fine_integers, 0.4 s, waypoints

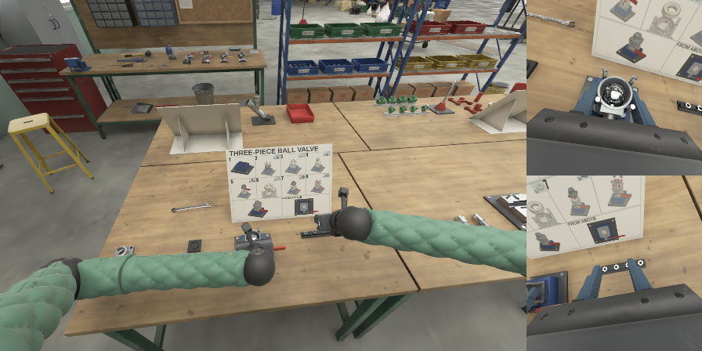R 608 -213 138, 63 10 -77, 14 -99 -1, 46. L 566 34 79, 77 11 -63, 14 -99 0, 53. Base. Head 0 42. Camera 145 -3 764, 74 0 -67, 0 -100 0
60795,-21314,13753,-28962,-1965,-10484,4593,56597,3403,7904,-27714,-2024,-13277,5345,0,0,0,-10,7335

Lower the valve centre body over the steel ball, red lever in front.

60784,-21313,13760,-28968,-1972,-10491,4593,56585,3423,7884,-27715,-2022,-13273,7045,2,-5,2,-11,7320
